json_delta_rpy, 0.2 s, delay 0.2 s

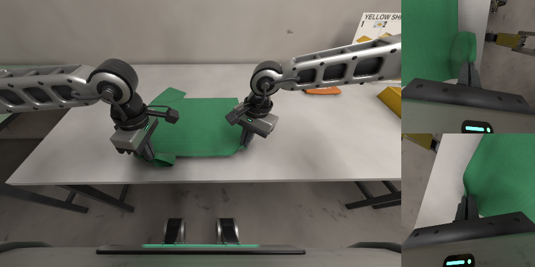R 367 -146 39, -14 -1 -99, 70 71 -10, 3. L 304 144 70, -11 0 -99, -98 17 11, 3. Base. Head 0 52. Camera 116 0 402, 62 0 -78, 0 -100 0

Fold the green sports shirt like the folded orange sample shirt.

{"right": {"position": {"x": 11.9, "y": -0.2, "z": 3.3}, "rotation": {"roll": 0.1, "pitch": 4.0, "yaw": 0.0}, "grip": 0.00}, "left": {"position": {"x": 33.8, "y": 1.0, "z": 10.4}, "rotation": {"roll": 0.0, "pitch": 2.7, "yaw": 0.0}, "grip": 0.00}}
